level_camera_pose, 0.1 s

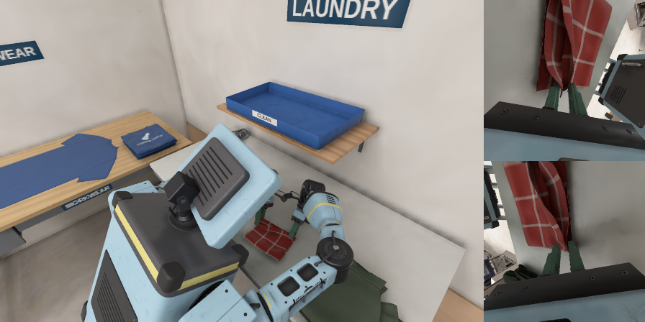R 165 834 609, -38 86 -34, 45 49 74, 17. L 27 835 675, -27 80 -54, -53 -59 -61, 17. Base. Camera 860, -3 59 80, 100 6 0
R541709402462586466545549574017 L507709419473580446447441439017 B500500500

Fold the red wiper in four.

R542707403462586466545549574017 L508708421
